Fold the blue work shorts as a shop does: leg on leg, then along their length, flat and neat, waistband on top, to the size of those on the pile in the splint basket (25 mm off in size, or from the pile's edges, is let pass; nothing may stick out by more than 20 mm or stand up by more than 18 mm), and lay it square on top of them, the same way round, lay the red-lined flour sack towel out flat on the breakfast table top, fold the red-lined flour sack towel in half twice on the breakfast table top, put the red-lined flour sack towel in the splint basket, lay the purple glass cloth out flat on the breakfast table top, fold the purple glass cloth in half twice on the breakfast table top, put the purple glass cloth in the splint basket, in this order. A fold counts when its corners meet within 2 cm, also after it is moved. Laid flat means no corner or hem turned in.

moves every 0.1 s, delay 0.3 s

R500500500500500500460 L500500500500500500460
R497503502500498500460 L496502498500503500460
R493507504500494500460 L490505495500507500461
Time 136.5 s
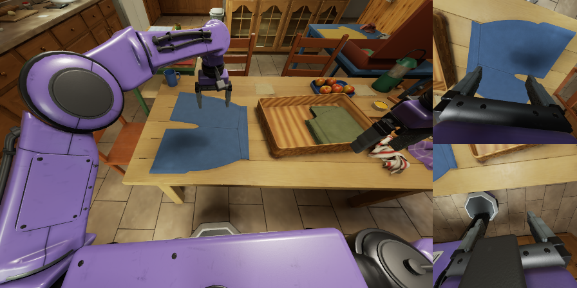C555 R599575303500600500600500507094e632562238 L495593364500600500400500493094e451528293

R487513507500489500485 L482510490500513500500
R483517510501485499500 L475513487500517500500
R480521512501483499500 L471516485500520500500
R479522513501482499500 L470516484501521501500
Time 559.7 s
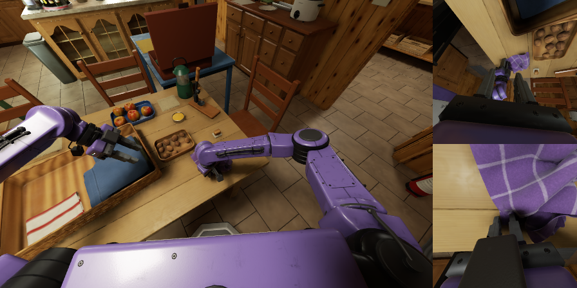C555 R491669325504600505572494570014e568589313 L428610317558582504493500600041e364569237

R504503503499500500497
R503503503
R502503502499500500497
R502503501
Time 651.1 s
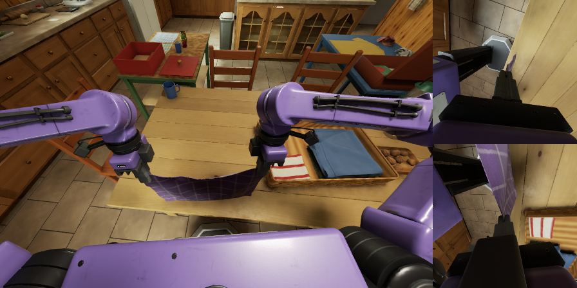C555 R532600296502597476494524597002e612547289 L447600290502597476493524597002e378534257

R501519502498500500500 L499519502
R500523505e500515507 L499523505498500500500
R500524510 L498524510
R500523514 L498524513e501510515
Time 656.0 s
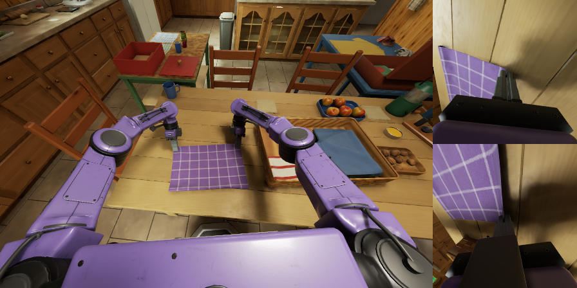C555 R528666363503591458494542591002e559588314 L442666357503591458494542590002e424581305

R501471479501500500500 L501471478
R501472478501500500500 L501472478501500500500
R501473476501500501500 L501473477501500500500
R502473476501500501500 L502473477502500500500
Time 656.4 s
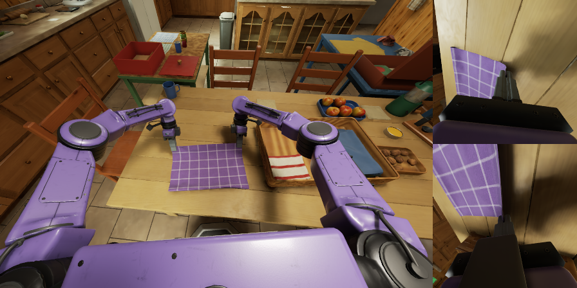C555 R528657358503592460494540591002e572581314 L443657352503592460494540591002e414570304

R502474476501500500500 L501474476e477476484
R502474476501500500500e523485491 L501474476501500500500e478480484
R501474476501500500500e522487491 L501475476501500500500
R501474476501500500500 L501475476501500500500
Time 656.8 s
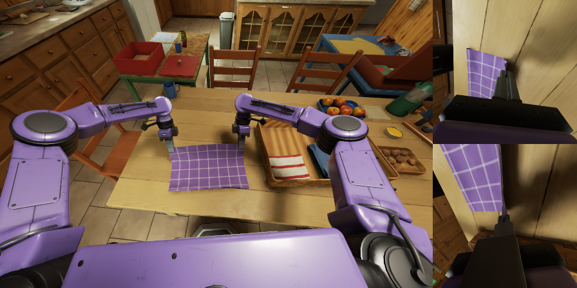C555 R529648350503593462494538592002e583574312 L443648344503593462494538592002e405559299

R501474476502500500500 L502474476501500500500
R502475476 L502474475501500500500
R501475475502500500500 L501475475502500500500
R502475475 L501475475
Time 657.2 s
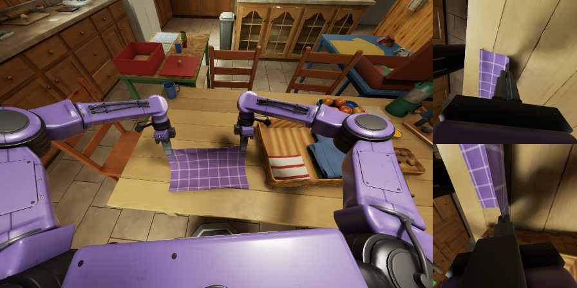C555 R529640343503593464494536593002e591569309 L444640337503593464494536593002e398553293

R501475475501500500500 L501476476502500500500e486486480
R502476475501500500500 L502475476e487488481
R501476475 L502476475501500501500e487489480
R502476475502500500500 L502476475501500501500
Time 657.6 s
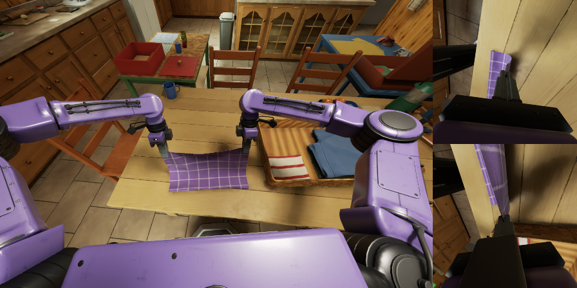C555 R530631333503594467494533594002e597564306 L444631327503594467494533594002e392546287

R501476475 L501477474
R502476474 L502477474501500500500
R502477474501500500500 L501476473501500500500
R502477473e511491488 L501477473501500500500
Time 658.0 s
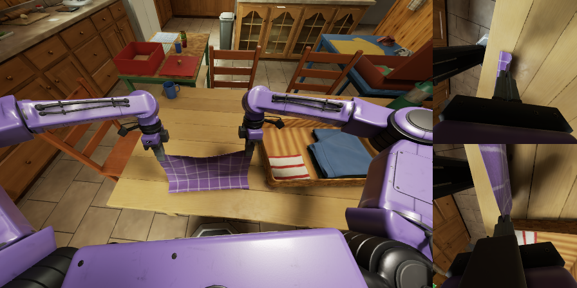C555 R530622325502595469494531595002e602558301 L445622319502595469493531595002e388541280

R501478473501500500500 L502477473501500500500
R501478472501500500500 L502478473501500500500
R501479473 L502479473
R502479472 L502480472
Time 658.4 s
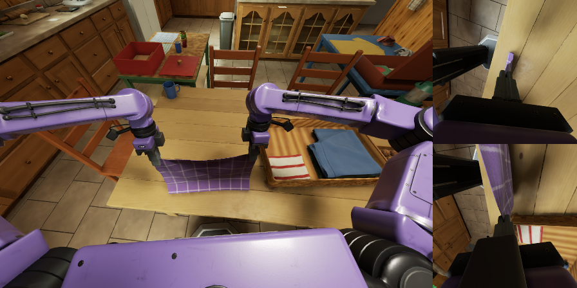C555 R531613315502596471494529596002e606554297 L445613309502596471493529596002e384537272

R502480471 L502481471e490498480
R502482470 L502482469
R502485470 L502484470
R502489474 L501488474
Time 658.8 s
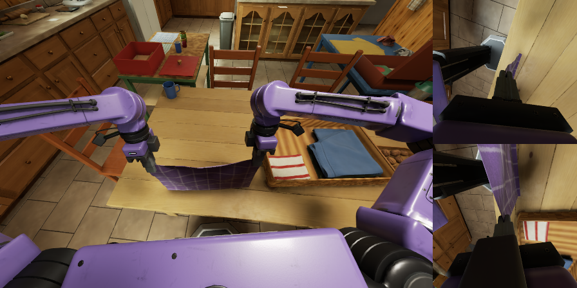C555 R531607307502596473494527596002e609550293 L446607301502596473493527596002e381534264

R501493481e506499494 L501493481
R501496490 L501497490
hold
R500500500 L500500500500500500500
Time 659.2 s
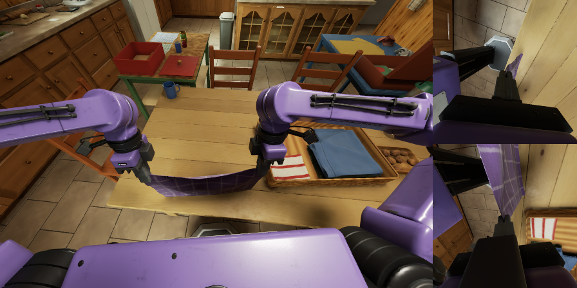C555 R532601297502596473494528596002e612547288 L447601291502596473493527596002e378534257

hold
hold
hold
hold
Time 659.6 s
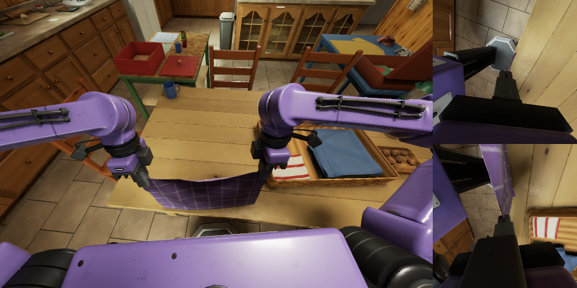C555 R533599293502596472494528596002e613547288 L447599287502596472493528596002e377534256

hold
hold
hold
hold
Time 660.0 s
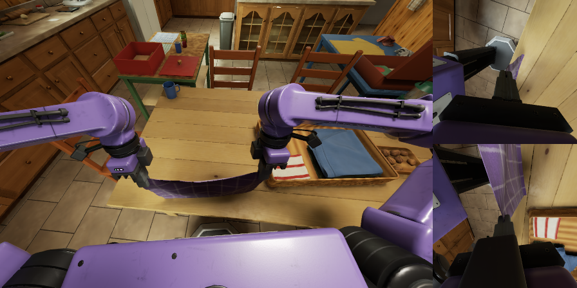C555 R532599293502596472494528596002e613547288 L447599287502596472493528596002e377534256

hold
hold
hold
hold
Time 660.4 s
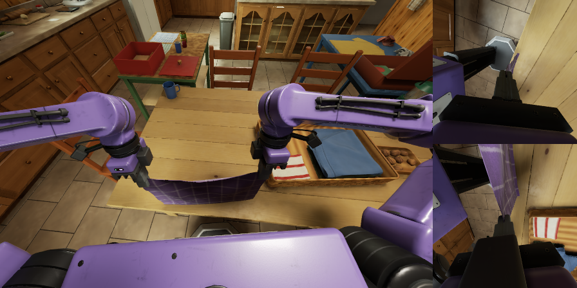C555 R532599293502596472494528596002e613547288 L447599287502596472493528596002e377534256

hold
hold
hold
hold
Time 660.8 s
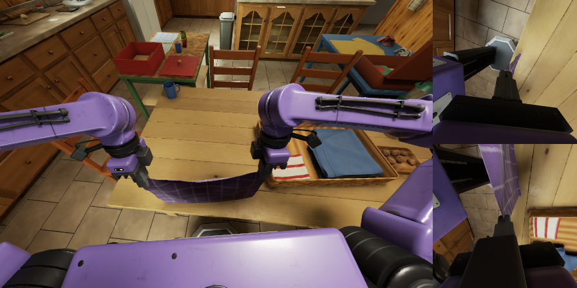C555 R532599293502596472494528596002e613547288 L447599287502596472493528596002e377534256

hold
hold
hold
hold
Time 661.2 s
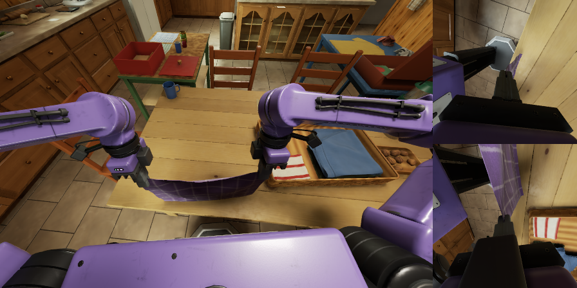C555 R532599293502596472494528596002e613547288 L447599287502596472493528596002e377534256

hold
hold
hold
hold
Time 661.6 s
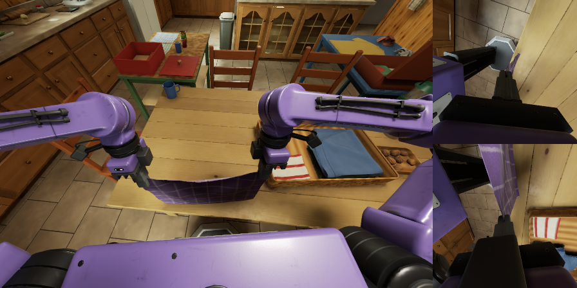C555 R532599293502596472494528596002e613547288 L447599287502596472493528596002e377534256

hold
hold
hold
hold
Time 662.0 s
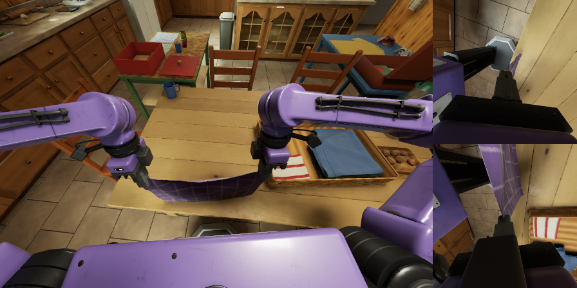C555 R532599293502596472494528596002e613547288 L447599287502596472493528596002e377534256

hold
hold
hold
hold
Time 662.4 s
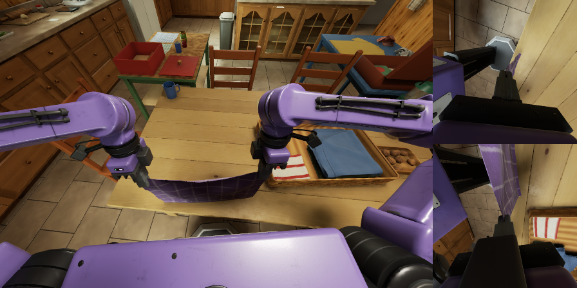C555 R532599293502596472494528596002e613547288 L447599287502596472493528596002e377534256

hold
hold
hold
hold
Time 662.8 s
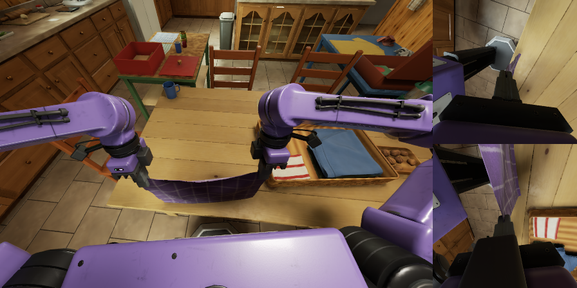C555 R532599293502596472494528596002e613547288 L447599287502596472493528596002e377534256

hold
hold
hold
hold
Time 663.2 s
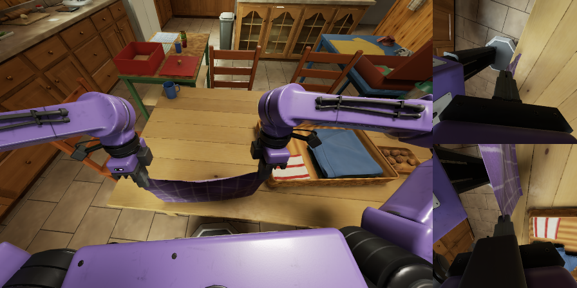C555 R532599293502596472494528596002e613547288 L447599287502596472493528596002e377534256

hold
hold
hold
hold
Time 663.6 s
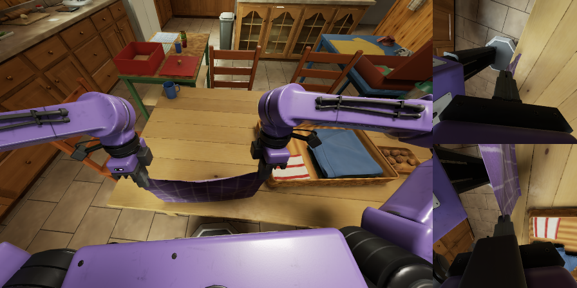C555 R532599293502596472494528596002e613547288 L447599287502596472493528596002e377534256

hold
hold
hold
hold
hold
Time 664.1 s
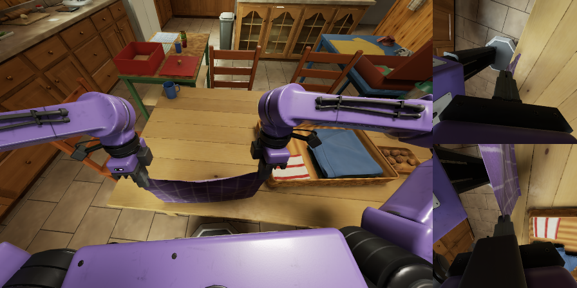C555 R532599293502596472494528596002e613547288 L447599287502596472493528596002e377534256

hold
hold
hold
hold
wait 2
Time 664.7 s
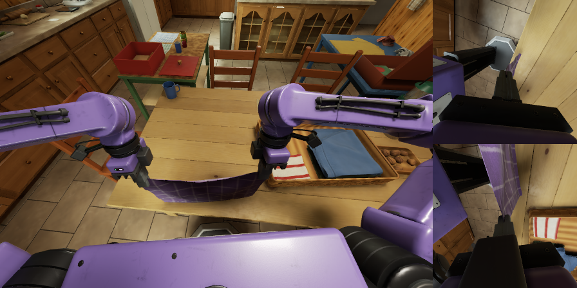C555 R532599293502596472494528596002e613547288 L447599287502596472493528596002e377534256

hold
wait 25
R500498507502500500500 L500498507502500500500
R499497515504500500500 L499496516504500500500
R498495526506500501500 L499494526506500500500
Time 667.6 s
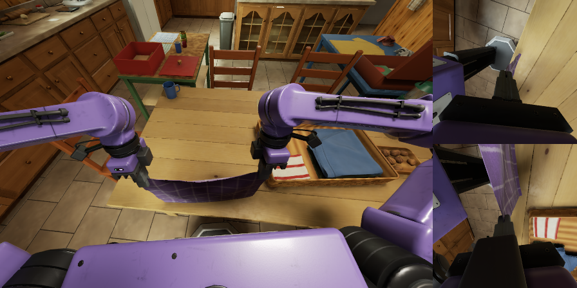C555 R532599293502596472494528596002e613547288 L447599287502596472493528596002e377534256

R498494532507499501500 L498494532507500501500
R498493535508500501500 L498494535507500501500e506497510
R498494536508500500500 L497494536508500501500
R498495536508500500500e493501508 L498495536508500500500
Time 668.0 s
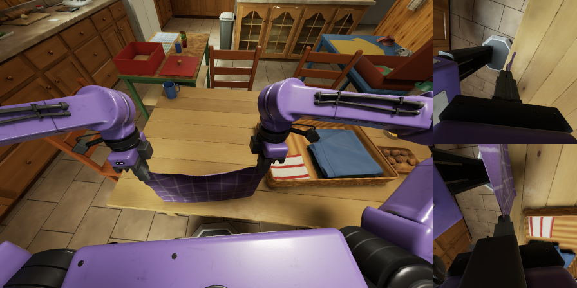C555 R532598299502597476494524597002e612547289 L447598293502597477493523597002e378533257

R498496536508500500500e493502509 L497496536508500500500
R498497536507500501500 L497497536507500500500
R498497536507500501500 L498497536507500500500
R498497536507500501500 L498497536507500501500
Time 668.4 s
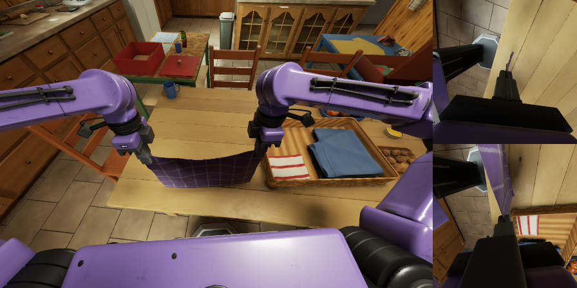C555 R531596311501599485493515599002e610545291 L446596305501599485493515599002e380532260

R498497536507500500500 L498497536507500501500
R497497536507500500500 L498498536507500501500e507502513
R497498536507500500500 L498498536507500500500
R497498536507500501500e491506510 L497499537507500500500
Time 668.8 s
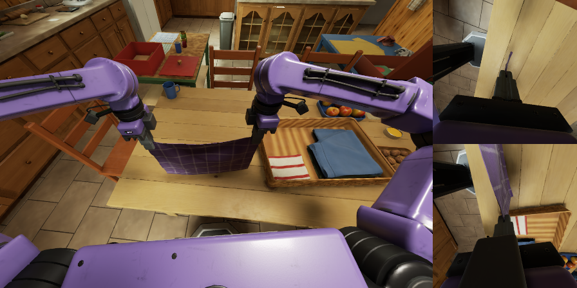C555 R531595322501600492493508599002e607546293 L445595316501600492493508599002e383531264

R498499537507500501500e491506510 L498498537507500500500
R499499537507500501500e491506510 L498498536507500500500
R499499536507500500500e491505509 L498499536507500500500
R498499536507500500500 L498499536507500500500
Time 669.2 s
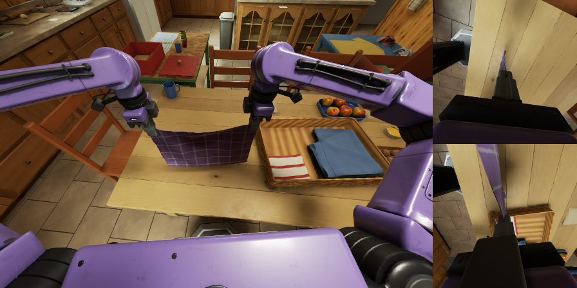C555 R529594337500600500493500600002e604546297 L444594331500600501493499600002e386532269

R497500536507500500500 L497500536507500501500
R497500536507500501500 L498501536507500501500
R498501536506500501500 L498501536506499500500
R498502535506500501500e488508510 L498502536506500500500
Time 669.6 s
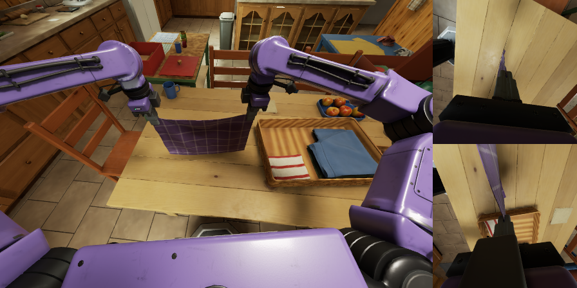C555 R529594349500600508493492599002e600549300 L443594343500600508493492599002e389532274

R498503536506500500500e486508511 L497502536506500500500
R497504536506500500500e487510510 L497505535506500500500
R497505536506500500500 L498505535506500500500
R498506535506500501500 L498506535506500500500e511511516
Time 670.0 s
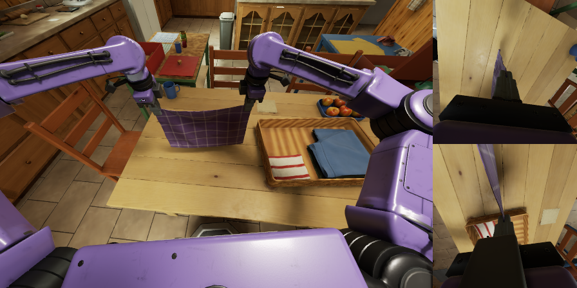C555 R528595362499599515493485599002e595550304 L442595356499599515493485599002e393533280

R498507535507500501500 L499506535506500501500e511511515
R498509534 L498509534506500501500
R498512531504500500500 L499513531
R499518519503500500500 L498518520503500500500
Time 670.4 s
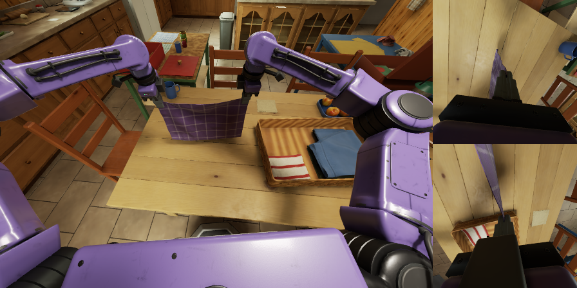C555 R527596373499598520493480598002e590553307 L441596367499598520493480598002e397536285

R499522506 L499522506
R500524489e513513497 L501523490
R501521478 L502521478
R502520472 L502520472
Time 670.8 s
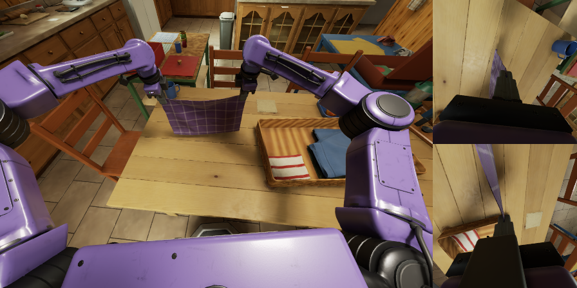C555 R526602384499597525493475597002e585556310 L441602378498597525493475597002e402540290

R502519471 L502519470e482502487
R502520471 L501520470e483503488
R502519471 L501520471e484503488
R502520471 L502520472500500500500e486502489
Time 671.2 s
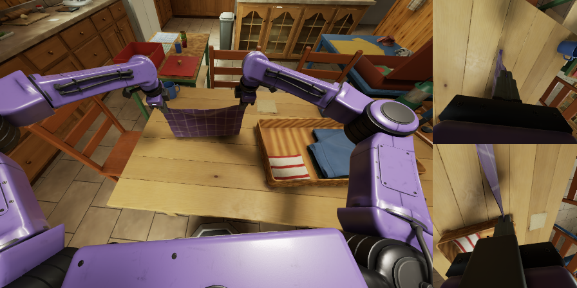C555 R527609377498596526494474596002e590560309 L441609372498596526493474596002e398541289

R502521472500500500500 L502520472
R502522472 L502521472501500500500
R501522474501500500500 L502522473
R501522474 L502523474
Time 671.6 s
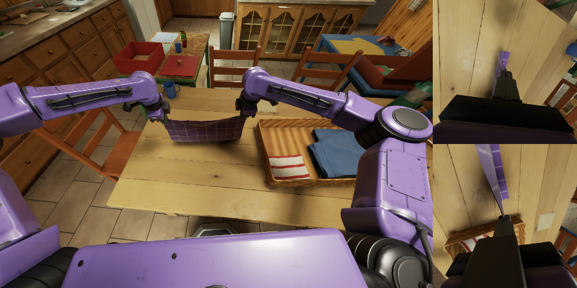C555 R527616367498597526493474596002e597561305 L442616361498596526493474596002e392541284

R501522474 L502523474
R502523474e511512493 L501523474
R502523474501500500500e511512492 L501522474501500500500e490508494
R502523474 L501522474
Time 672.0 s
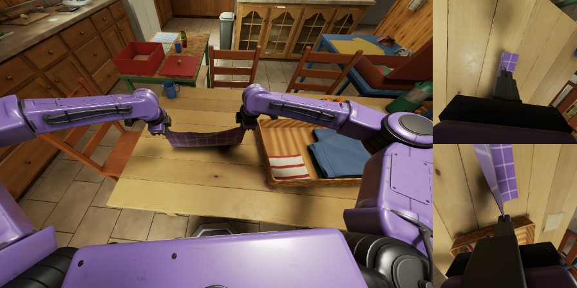C555 R528624358498596527494473596002e601563303 L443624352498596527493473596002e388542281

R502523474502500500500 L502523474502500500500
R501522474 L502523474
R502523474 L501523474502500500500
R502523475501500500500 L502522475
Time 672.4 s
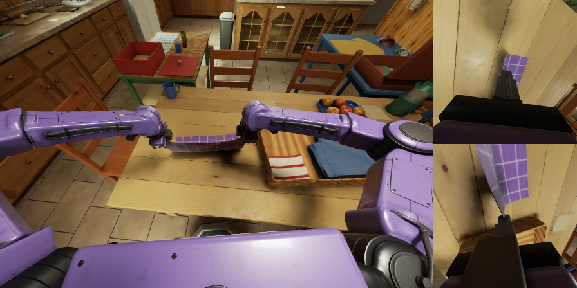C555 R529632349498596528494472596002e605567300 L443632343498596528493472596002e385545279

R502523475 L501523475
R501523474502500500500e506513494 L502523475501500500500e495511499
R502523474 L501523474e495513499
R502524475 L501524474502500501500
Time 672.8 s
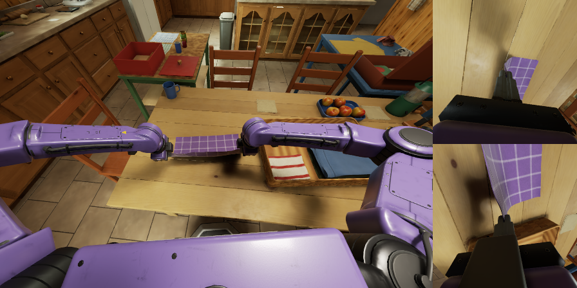C555 R529640340498596529494471595002e608570298 L444640334498595530493470595002e383547278

R502523475501500500500 L501524475
R501524475 L502524475
R501524475501500501500 L502524475501500500500
R501524475 L502523475
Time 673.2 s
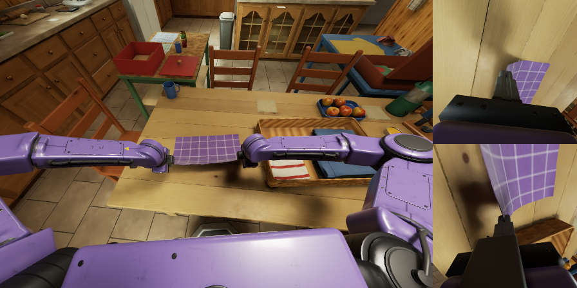C555 R530648331498595531493469595002e610574296 L444648325498595531493469595002e382550278

R502524475502500500500 L501524475502500500500
R502523475e501516496 L502523476e496520502
R501523476502500500500 L502523476502500500500e498521503
R501519481 L501519481
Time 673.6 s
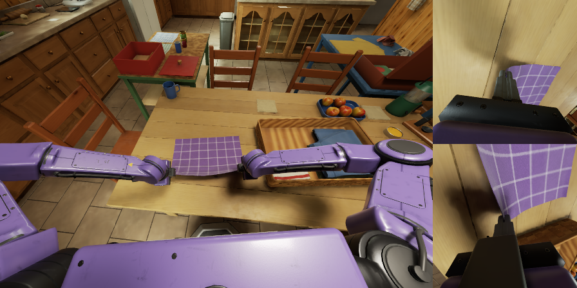C555 R530657322498595532494468595002e611577295 L445657316497595532493468594002e381555279

R501514486 L501514486
R501507493 L500508492
hold
R500501499
